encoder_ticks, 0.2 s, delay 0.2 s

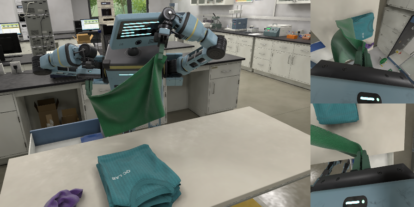R joints 137 48 -79 125 96 -99 -134, 433 -191 1116, 35 1 -94, 50 -85 18, 3. L joints 153 44 -71 110 104 -101 -15, 433 172 1288, 53 -15 -84, 85 9 52, 3. Torso joints 408. Base. Camera 1576 210 1516, -93 -6 -37, -5 100 -3
3601,2597,1155,3476,3142,924,519,3,3784,2546,1240,3301,3227,899,1875,3,408,0,0,2048

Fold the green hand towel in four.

3661,2597,1189,3402,3210,868,521,2,3704,2622,1206,3366,3255,929,1848,2,409,0,0,2048
